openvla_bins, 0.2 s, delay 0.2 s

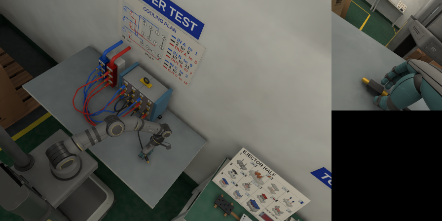R -119 273 1436, -19 62 77, -82 34 -47, 24, tips 12 21 104, 17 58 105, 4 58 105. Base. Camera 1392, 19 -50 -84

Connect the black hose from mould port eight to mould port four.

128 128 128 128 128 128 53 128 132 128 128 125 128 128 124 128 128 128 128
